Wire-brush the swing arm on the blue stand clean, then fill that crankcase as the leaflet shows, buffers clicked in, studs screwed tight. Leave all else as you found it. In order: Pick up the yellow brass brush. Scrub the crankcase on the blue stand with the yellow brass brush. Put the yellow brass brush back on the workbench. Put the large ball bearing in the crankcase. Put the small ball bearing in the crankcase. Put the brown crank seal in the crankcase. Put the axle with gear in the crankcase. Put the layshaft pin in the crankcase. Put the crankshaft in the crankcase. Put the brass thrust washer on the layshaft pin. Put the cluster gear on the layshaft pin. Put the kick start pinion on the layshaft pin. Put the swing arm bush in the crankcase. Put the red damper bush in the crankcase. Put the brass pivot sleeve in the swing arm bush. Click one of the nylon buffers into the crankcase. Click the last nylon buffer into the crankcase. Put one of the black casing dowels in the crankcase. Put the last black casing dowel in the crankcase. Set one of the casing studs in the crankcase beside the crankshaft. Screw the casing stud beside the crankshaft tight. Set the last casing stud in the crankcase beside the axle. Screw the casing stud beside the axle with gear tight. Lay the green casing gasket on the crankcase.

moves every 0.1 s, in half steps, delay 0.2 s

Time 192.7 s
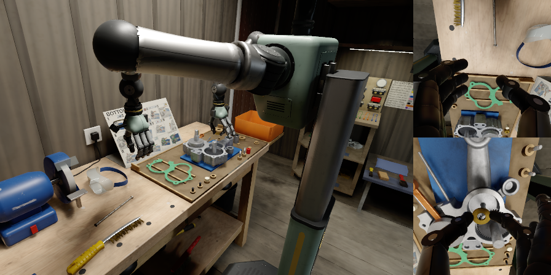C524 R514614541504600498586496449023t500478645i523584643m500518647r477582643e560501581 L436596443500600500420500560042t500531644i523470646m500471646r477471646e455504376

R497524488
R500520496
R504510500
hold
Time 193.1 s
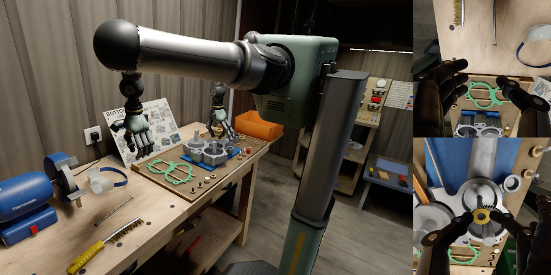C524 R512617536504600499593496463023t500478645i523584643m500518647r477582643e555502578 L436596443500600500420500560042t500531644i523470646m500471646r477471646e455503376

hold
hold
hold
hold
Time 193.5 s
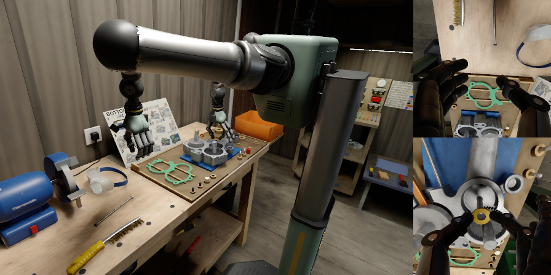C524 R513619536504600499593496462023t500478645i523584643m500518647r477582643e554503578 L436596443500600500420500560042t500531644i523470646m500471646r477471646e455503376

R502504500
R502508502
R504508502
R504508502
R502508500502500500500
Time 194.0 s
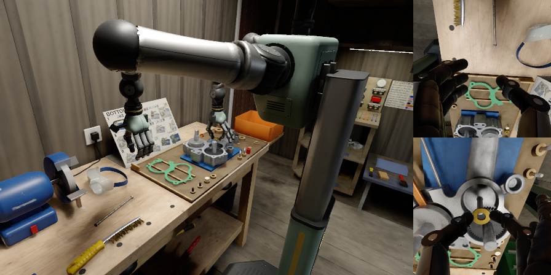C524 R512620536504600499593496462023t500478645i523584643m500518647r477582643e554503578 L436596443500600500420500560042t500531644i523470646m500471646r477471646e455503376

R502508500
R504508500
R504510500
R504510500
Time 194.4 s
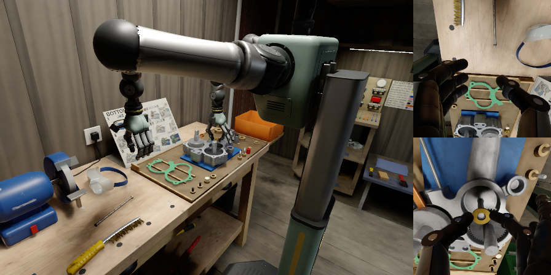C524 R512622537504600499593497462023t500478645i523584643m500518647r477582643e553505578 L436596443500600500420500560042t500531644i523470646m500471646r477471646e455503376

R502510500e500518502
R502510500e500524502
R504510500e505524507
R504508500
